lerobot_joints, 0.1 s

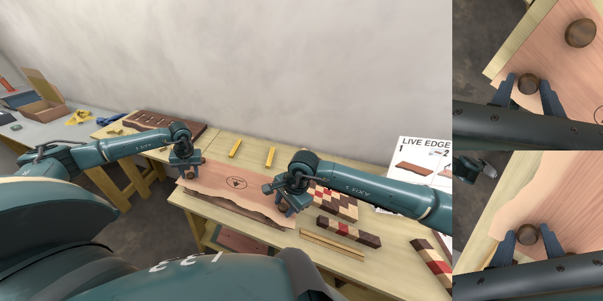R joints 75 24 -93 99 -105 84 -62, 420 -52 91, 0 -1 -100, 67 74 -1, 42. L joints 49 62 -61 106 -109 88 68, 422 320 93, 0 1 -100, 47 -88 0, 42. Torso joints 481. Base. Camera 107 32 577, 70 28 -66, 38 -93 0
{"right_j1.pos": 74.8, "right_j2.pos": 23.6, "right_j3.pos": -92.8, "right_j4.pos": 98.5, "right_j5.pos": -105.1, "right_j6.pos": 83.8, "right_j7.pos": -61.8, "right_grip.pos": 38, "left_j1.pos": 49.5, "left_j2.pos": 61.9, "left_j3.pos": -60.6, "left_j4.pos": 105.8, "left_j5.pos": -109.5, "left_j6.pos": 88.0, "left_j7.pos": 67.5, "left_grip.pos": 38, "t1.pos": 481.2, "forward.pos": 0.0, "left.pos": 0.0, "turn_left.pos": 0.0}

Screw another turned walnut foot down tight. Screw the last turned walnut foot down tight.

{"right_j1.pos": 76.4, "right_j2.pos": 23.6, "right_j3.pos": -94.6, "right_j4.pos": 98.6, "right_j5.pos": -103.8, "right_j6.pos": 82.2, "right_j7.pos": -87.6, "right_grip.pos": 38, "left_j1.pos": 49.0, "left_j2.pos": 61.7, "left_j3.pos": -59.8, "left_j4.pos": 105.8, "left_j5.pos": -109.6, "left_j6.pos": 88.5, "left_j7.pos": 93.5, "left_grip.pos": 38, "t1.pos": 480.6, "forward.pos": 0.0, "left.pos": 0.1, "turn_left.pos": 0.0}
